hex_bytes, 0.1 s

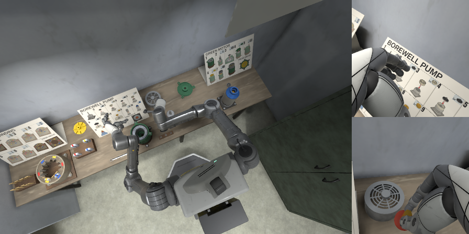R -152 1253 443, -28 96 8, 28 0 96, 0, tips 16 38 134, 18 61 135, 7 47 70, -11 45 61. L -393 1146 332, 15 64 75, 98 0 -20, 104, tips 8 15 130, 25 -117 132, 7 -117 133, -12 -118 128. Base. Camera 1436, -1 96 28, 100 1 0

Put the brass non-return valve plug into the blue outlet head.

7C98437007E57F8886FFF8008008008008008008008008008008137F67FD7FC800800800800000800800800800800800800800800800800800800800800
